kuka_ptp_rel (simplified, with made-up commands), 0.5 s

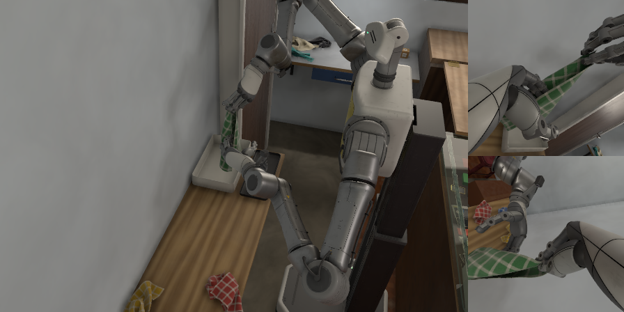R joints 122 47 -99 130 49 -32 31, 507 127 582, 63 11 -77, -18 98 0, 0, tips 18 46 135, 28 52 135, 7 53 137, -12 51 131. L joints 2 62 -28 144 23 -18 116, 465 136 455, 4 -99 -15, -100 -5 0, 65, tips 12 -10 134, 25 -91 135, 7 -92 135, -12 -92 132. Torso joints 906. Base. Camera 178 1222 1371, 21 -72 -66, -96 -29 1

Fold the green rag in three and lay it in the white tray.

L: PTP_REL {A1 -0.08, A2 -0.02, A3 -4.30, A4 -0.12, A5 -21.50, A6 -2.70, A7 18.31}
